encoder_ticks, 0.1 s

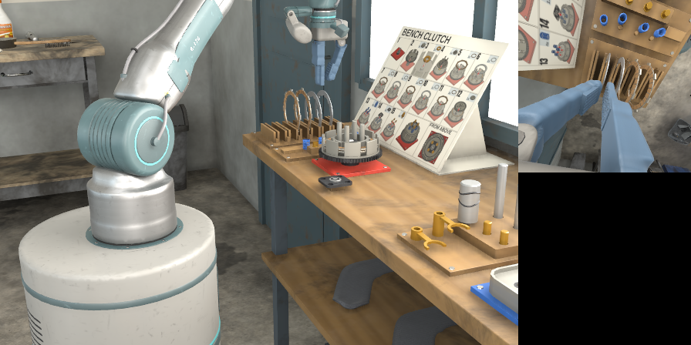R joints -26 44 56 1 79 -53, 651 307 137, 0 2 -100, -98 19 0, 7. Torso joints 84. Base. Camera -291 -1059 437, 46 83 -31, 87 -49 -3
1753,2548,2690,2060,2946,1440,7,84,0,0,2048

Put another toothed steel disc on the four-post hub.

1753,2549,2696,2060,2940,1443,8,84,0,0,2048
